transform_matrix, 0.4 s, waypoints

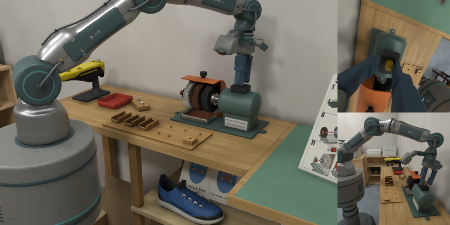R 652 -301 175, -14 -2 -99, -98 -11 14, 34. Base. Camera -480 -954 569, 70 62 -37, 65 -76 -3
matrix: 0.109 -0.985 -0.138 0.652 -0.994 -0.107 -0.018 -0.301 0.003 0.139 -0.990 0.175; gripper: 0.034
base: 0.000 0.000 0.000

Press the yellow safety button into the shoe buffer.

matrix: 0.109 -0.985 -0.132 0.644 -0.994 -0.107 -0.020 -0.302 0.006 0.133 -0.991 0.203; gripper: 0.060
base: 0.000 0.000 -0.001
